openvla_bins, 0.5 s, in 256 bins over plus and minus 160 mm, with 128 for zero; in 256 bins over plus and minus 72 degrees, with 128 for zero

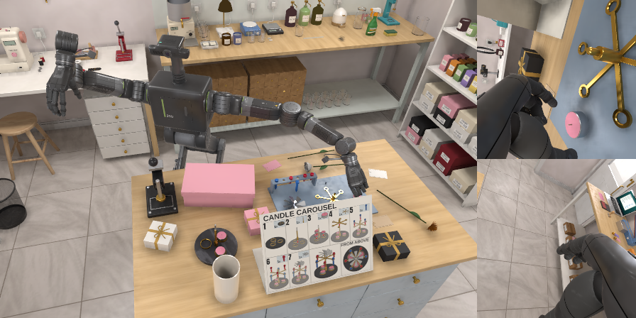R -625 -203 1298, -2 74 67, -21 65 -73, 96, tips 15 -12 123, 21 106 124, 4 106 125, -13 107 122, -28 104 102. L 532 151 1549, 48 69 54, 12 -66 74, 43, tips 15 -7 125, 15 -86 126, 6 -43 74, -10 -41 66, -21 -39 60. Base. Camera 1186, 2 -74 -67

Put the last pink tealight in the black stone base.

128 128 128 128 128 128 255 128 128 128 128 128 128 128 128 128 128 128 128 128 128 128 128 142 139 128 128 128 86 128 123 128 128 135 128 128 128 128 128 128 128 128 128 128 128 128 128
